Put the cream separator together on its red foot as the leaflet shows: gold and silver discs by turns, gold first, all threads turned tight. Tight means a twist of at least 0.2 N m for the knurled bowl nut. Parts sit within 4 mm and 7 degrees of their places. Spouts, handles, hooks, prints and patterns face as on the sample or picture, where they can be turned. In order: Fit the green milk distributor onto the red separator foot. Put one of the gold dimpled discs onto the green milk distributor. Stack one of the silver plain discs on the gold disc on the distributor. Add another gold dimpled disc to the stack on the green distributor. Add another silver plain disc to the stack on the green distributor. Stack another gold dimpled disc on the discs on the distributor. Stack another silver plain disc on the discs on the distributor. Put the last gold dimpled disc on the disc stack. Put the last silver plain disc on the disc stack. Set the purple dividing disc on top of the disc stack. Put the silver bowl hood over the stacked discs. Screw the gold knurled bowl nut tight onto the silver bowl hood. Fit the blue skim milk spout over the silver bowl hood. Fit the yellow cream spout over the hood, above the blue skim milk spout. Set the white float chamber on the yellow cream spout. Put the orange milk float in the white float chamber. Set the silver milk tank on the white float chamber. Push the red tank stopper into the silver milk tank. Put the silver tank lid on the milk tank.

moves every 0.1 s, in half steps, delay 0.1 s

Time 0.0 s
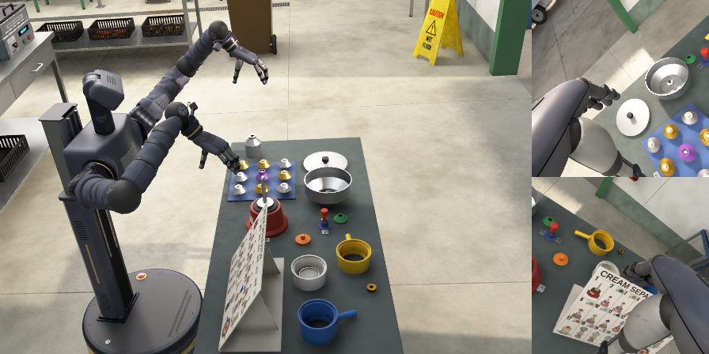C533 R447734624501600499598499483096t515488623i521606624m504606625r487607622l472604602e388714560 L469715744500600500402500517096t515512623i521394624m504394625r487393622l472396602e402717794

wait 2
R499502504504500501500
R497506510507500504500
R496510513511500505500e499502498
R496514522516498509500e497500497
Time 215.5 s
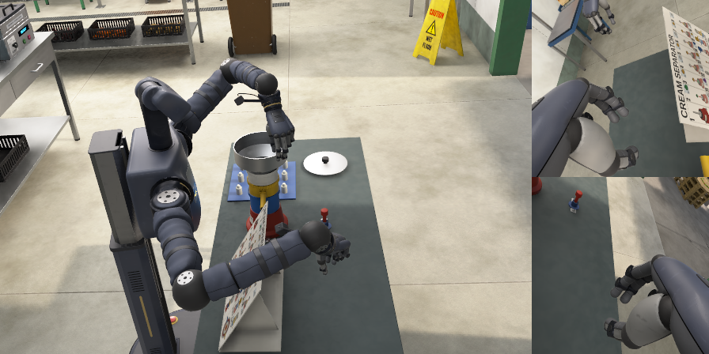C533 R521756521501600503551497586026t515526624i524567625m506568625r490540566l479539559e436728479 L495731628499600498469501595039t515481624i524426626m507427625r490460566l479461559e461698725

B500500452
B500500465
R501500503 L498500504 B500500479
R502500505
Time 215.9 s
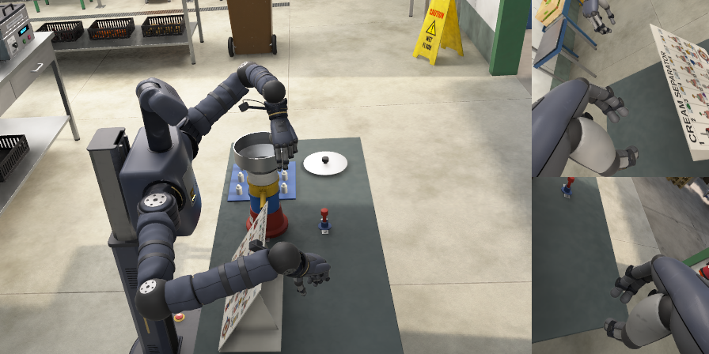C533 R510756507502600503560496580026t515526624i524567625m506568625r490540566l479539559e423728475 L496731617499600499479501598039t515481624i524426626m507427625r490460566l479461559e471698718

L500500504
hold
R500498500500498500500
hold
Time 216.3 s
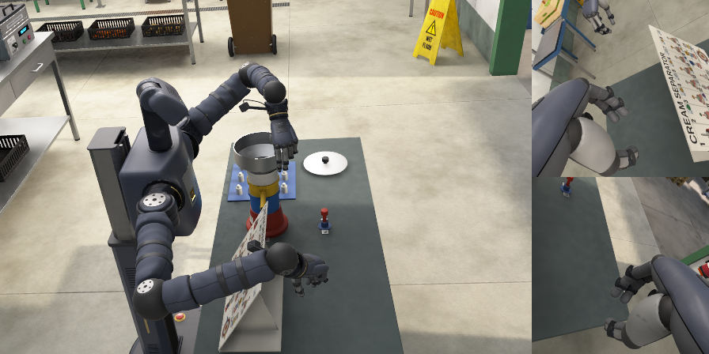C533 R510756508502600503561497579026t515526624i524567625m506568625r490540566l479539559e421728475 L496731618499600498480501598039t515481624i524426626m507427625r490460566l479461559e473698717

hold
hold
L518514524500502500500t500502501i500498500m500497501
L539530549500504500500t500510501i500490500m500489501
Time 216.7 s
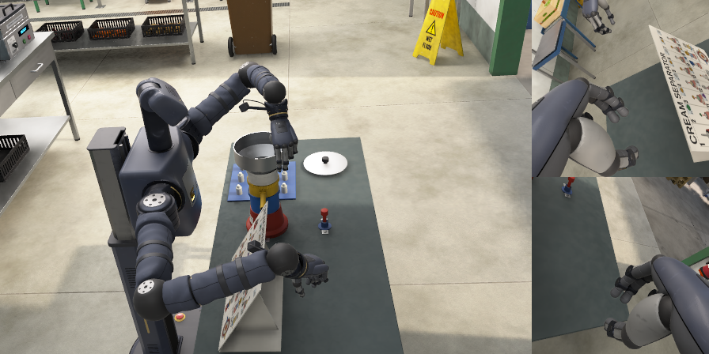C533 R510756507502600503560496580026t515526624i524567625m506568625r490540566l479539559e421728475 L496731618499600498480501598039t515481624i524426626m507427625r490460566l479461559e473698718

L553542568500506500500t500513500i500486500m500486500
L559544574500506500500
L560546577500506500500e483538532
L561546575501506498500
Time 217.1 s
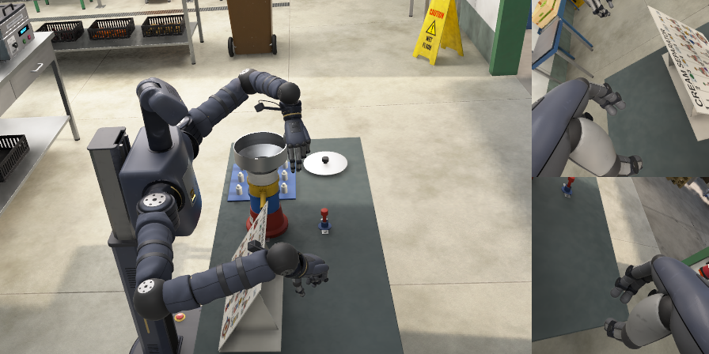C533 R510756508502600503560497580026t515526624i524567625m506568625r490540566l479539559e421728475 L507740632499600498484502599065t515493624i524413626m507413625r490460566l479461559e471708725

L561546575503508499500
L561548575503508499500
L559552574500506500500
L556556571500506500500
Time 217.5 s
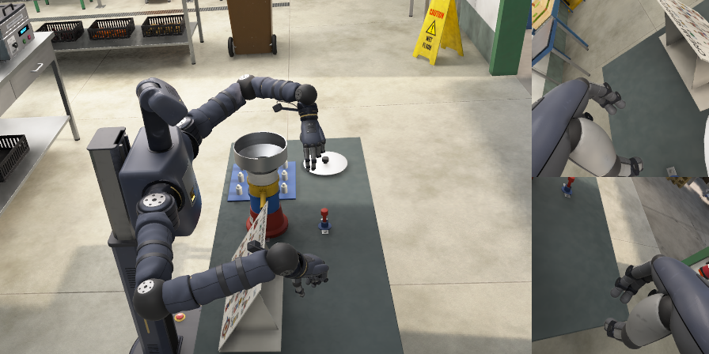C533 R510756507502600503560496580026t515526624i524567625m506568625r490540566l479539559e421728475 L520750648499600499489501599066t515494624i524412626m507413625r490460566l479461559e468715729

L549568562501506498500e500528504
L541580550503506499500e501530503
L529592537503506499500e504534500
L518600524501508498500e508538497
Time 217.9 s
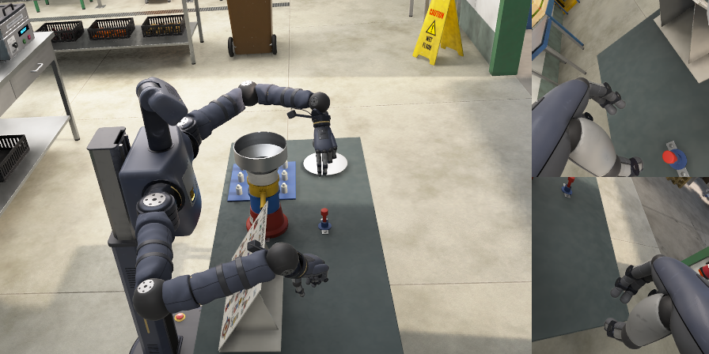C533 R510756507502600503560496580026t515526624i524567625m506568625r490540566l479539559e421728475 L530766661499600499493501600066t515494624i524412626m507413625r490460566l479461559e468723731

L510606513501508498500e506538496
L503606503501506498500
L500604500500506500500
L500600500500506500500
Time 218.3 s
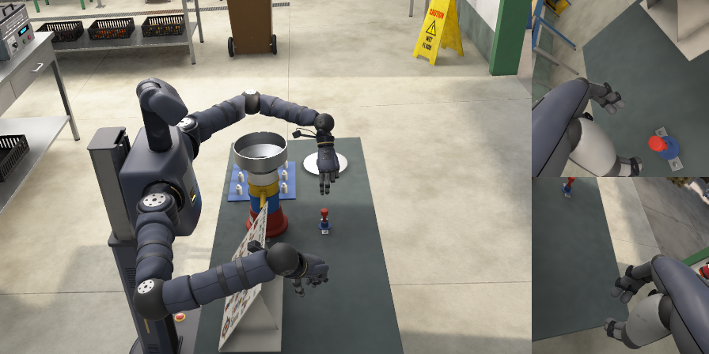C533 R510756507502600503560497580026t515526624i524567625m506568625r490540566l479539559e421728475 L532789663500600500499500600066t515494624i524412626m507413625r490460566l479461559e469731730

L500590500501506498500
L498572499501504498500e509526488
L498540499
hold
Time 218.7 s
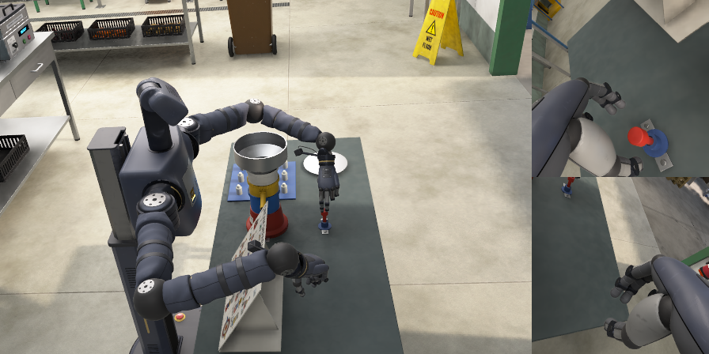C533 R510756508502600503560497580026t515526624i524567625m506568625r490540566l479539559e421728475 L532806663500600500503500600066t515494624i524412626m507413625r490460566l479461559e471739727

hold
hold
hold
L502522501t500494500i500503500m500504500
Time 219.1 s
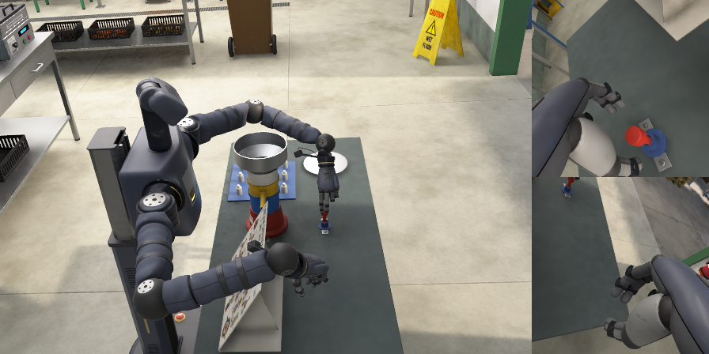C533 R510756507502600503560497580026t515526624i524567625m506568625r490540566l479539559e421728475 L532807663500600500502500600066t515494624i524412626m507413625r490460566l479461559e471740727

L504542501t500486500i500511500m500512500
L502544501i500511500m500512500
L501530498t500489500i500511500m500512500
L500516500t500491500i500512500m500512500
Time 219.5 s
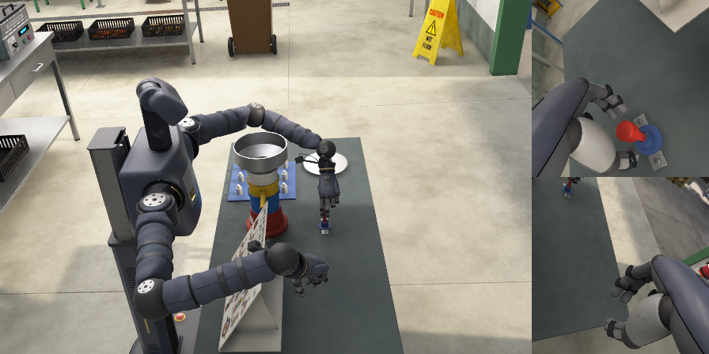C533 R510756507502600503560497580026t515526624i524567625m506568625r490540566l479539559e421728475 L533814664500600500502500600044t515482624i524422626m507424625r490460566l479461559e472743726

Lt500491500i500513500m500512500
Lt500491500i500506500m500505500
Lt500497500i500506500m500504500
L500498500t500501500i500502500m500501500
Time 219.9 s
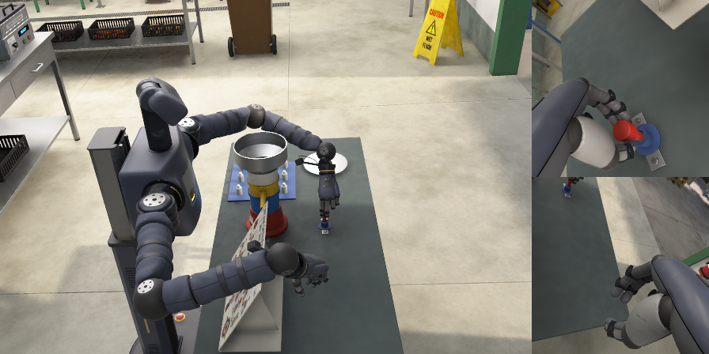C533 R510756507502600503560496580026t515526624i524567625m506568625r490540566l479539559e421728475 L533815663500600500502500600023t516472625i524434626m507434625r490460566l479461559e472744725

Lt500496498i499505498m499505498r500500499
Lt501487496i499506498m499507497r500500497l501500497
L500496500t501486496i499506498
L500472500t501490498i499504499m500504499r500500497
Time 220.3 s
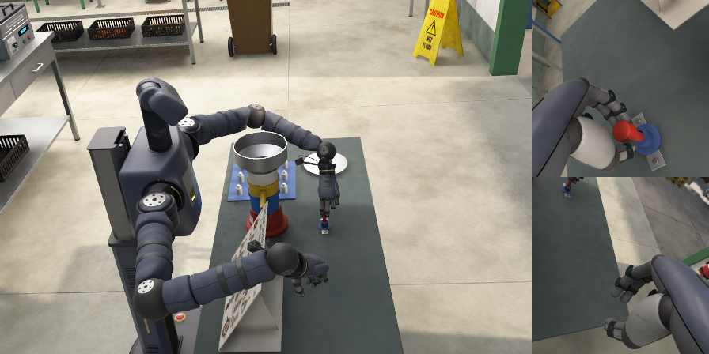C533 R510756507502600503560497580026t515526624i524567625m506568625r490540566l479539559e421728475 L533815663500600500502500600020t515472624i524436625m506437625r490460564l479461558e472744725

L499444502500502500500t500490498i499505499m500505499r500500497l501499497
L500418506i499506499e498460512
L502400511500502500500r500500497e498452512
L502392516500504500500t501489497r500499497l500500498e496454511
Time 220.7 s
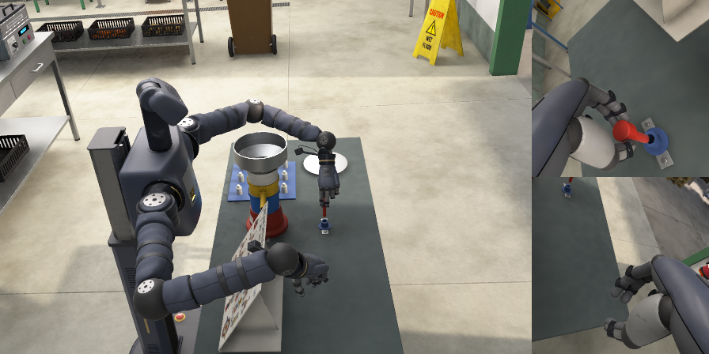C533 R510756507502600503560497580026t515526624i524567625m506568625r490540566l479539559e421728475 L533802664500600500503500600020t515472624i523436626m506437625r490460561l479460555e471739727

L503394520500506500500e495462509
L501394524499506502500t501488497m500506497r500499498l500500498e495462507
L503394525499506502500t501487497i499507498r500499498l500499498e497458501
L503396525500506500500t501488497
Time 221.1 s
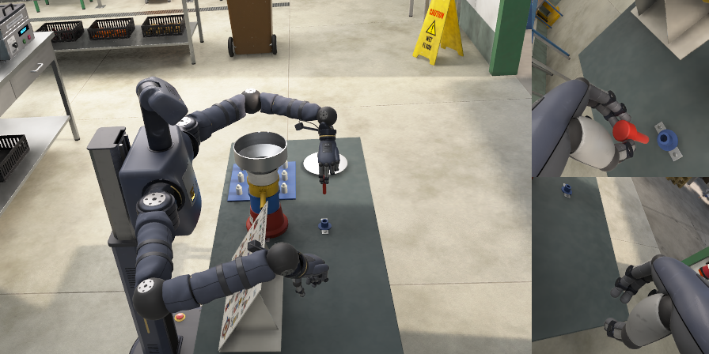C533 R510756507502600503560496580026t515526624i524567625m506568625r490540566l479539559e421727475 L533779669500600500507500600020t515472624i523436626m506437625r490459558l479460552e469730730

L503396525502506501500t501486496m500507497r499499499
L503394525502506501500t501485496r499499499l500499499
L504394523500506500500e507454488
L503394525500506500500r500498499
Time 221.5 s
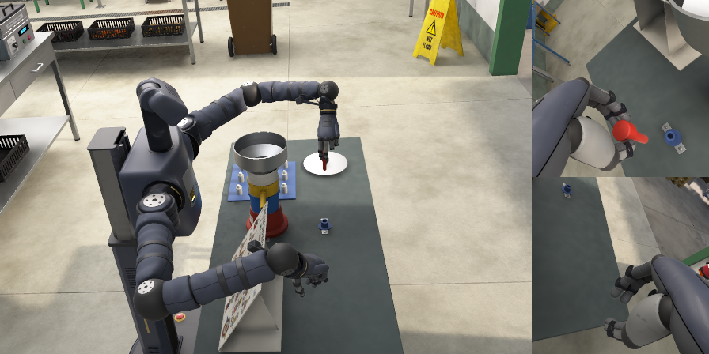C533 R510756507502600503560497580026t515526624i524567625m506568625r490540566l479539559e421728475 L534756674500600500512500599020t515472624i523437626m506437625r490458556l478459551e470722729

L501394524500506500500
L498396523500506500500
L490398520502506501500
L465406512502508501500e491458495
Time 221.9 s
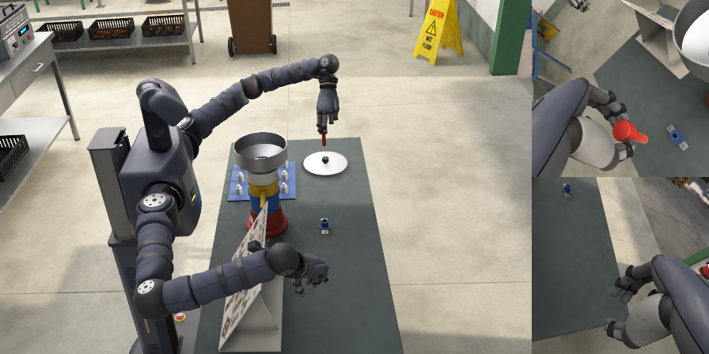C533 R510756507502600503560497580026t515526624i524567625m506568625r490540566l479539559e421728475 L534733679501600500516500599020t515471624i523437626m506437625r490457556l478459550e471713726

L438420504499508502500e473466515
L416448495500506500500e458484535
L402474488500506500500e450504547
L396492481499506502500e444512549
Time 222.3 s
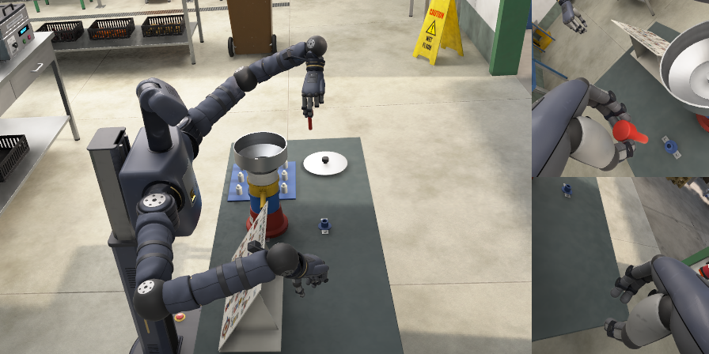C533 R510756507502600503560496580026t515526624i524567625m506568625r490540566l479539559e421728475 L520719679501600500521500598020t515471624i523436626m506437625r490457556l478459550e466706728

L393502478499506502500
L394506476499506502500
L394508476499506502500
L396518475499506502500
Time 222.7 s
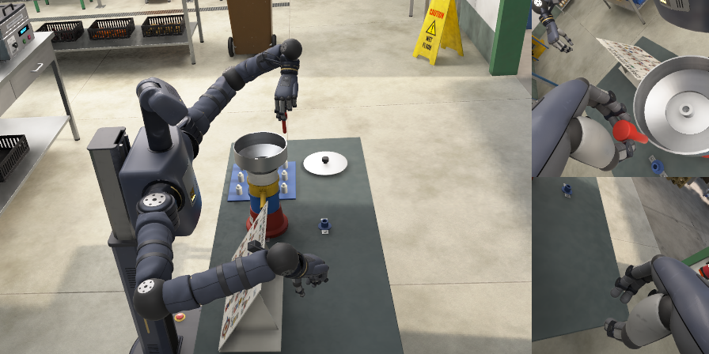C533 R510756507502600503560497580026t515526624i524567625m506568625r490540566l479539559e421728475 L497719675500600500526500597020t515471624i523436626m506437625r490457556l478459550e455710738

L404534478t501487496e447520531
L429560483e448526529
L457580490
L481582495
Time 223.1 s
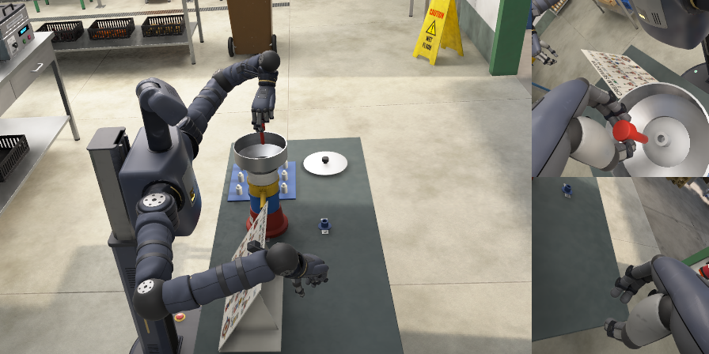C533 R510756507502600503560496580026t515526624i524567625m506568625r490540566l479539559e421728475 L479728671500600501528499596020t515472624i523437626m506437625r490457556l478459550e444714744

L496568499t501485496i499508498
L500538500500502500500
L500512500
hold
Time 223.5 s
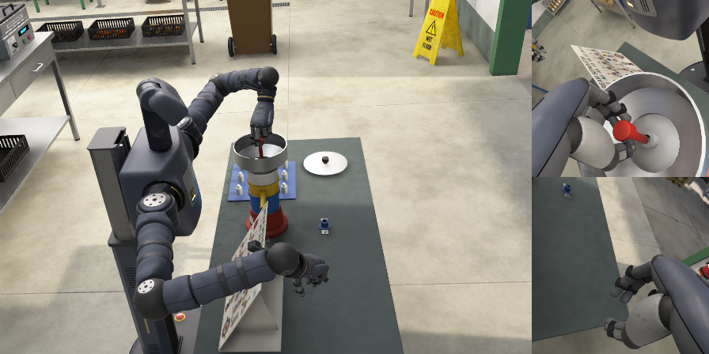C533 R510756507502600503560497580026t515526624i524567625m506568625r490540566l479539559e421728475 L478740670500600500529500596020t515472624i524437626m506437625r490457556l478459550e440720747

hold
L501504498501500503500
L502508494502500505500
L504510495502500505500t501486496i499507497
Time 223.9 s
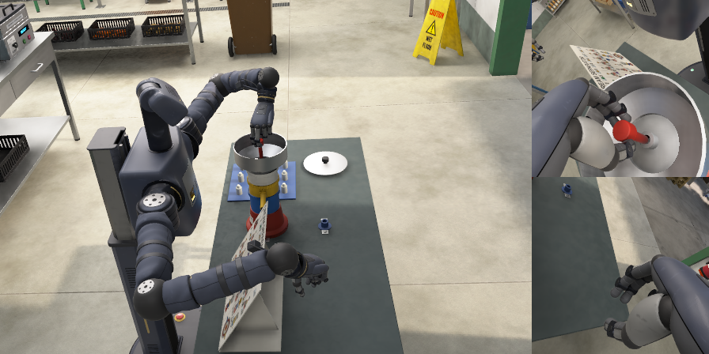C533 R510756508502600503560497580026t515526624i524567625m506568625r490540566l479539559e421728475 L478741670499600501529499596020t515472624i524437626m506437625r490457556l478459550e440720747

L503508499
L500508500
L497508501
L498510499
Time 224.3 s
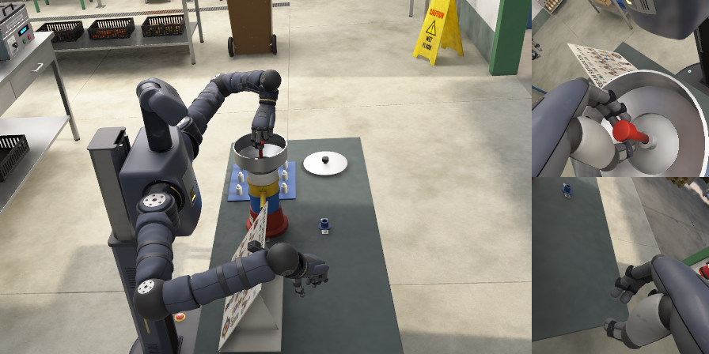C533 R510756507502600503560497580026t515526624i524567625m506568625r490540566l479539559e421728475 L478743670497600502529499596020t515472624i524437625m506437625r490457556l478459550e441720746

L500510500
hold
hold
hold
L500502500500498500500t500492498i499504499m500503499
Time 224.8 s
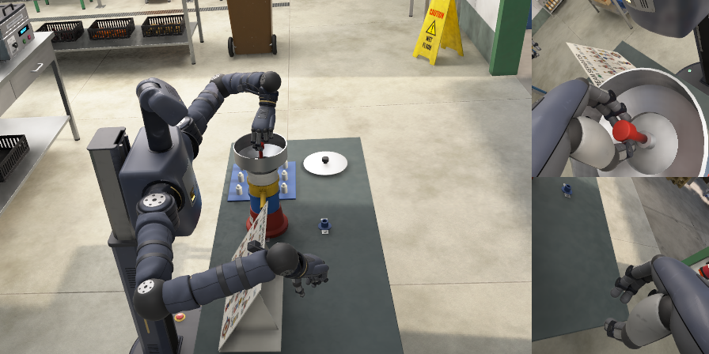C533 R510756507502600503560496580026t515526624i524567625m506568625r490540566l479539559e421728475 L478744670497600502529499596020t515472624i524437625m506437625r490457556l478459550e441720747

Lt501500500i500501500m500501500
Lt500501500i500498500m500499500
L500498500t500502500i500497500m500497500
L498478499499502497500t500503500i500496500m500496500
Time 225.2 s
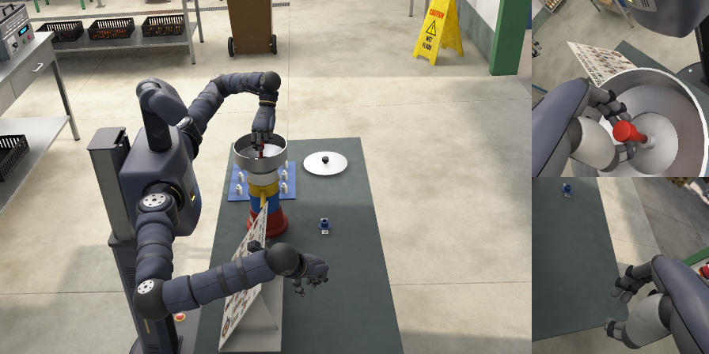C533 R510756507502600503560496580026t515526624i524567625m506568625r490540566l479539559e421728475 L478744670497600502528499596023t515474624i524436625m506436625r490457556l478459550e441720747

L494458493496502494500t500505500i500494500m500493500r500501502l500501501
L490468477r500504504l500501503
L488488465t500502500r500501505l501502506
L491508473r500501503l500500504
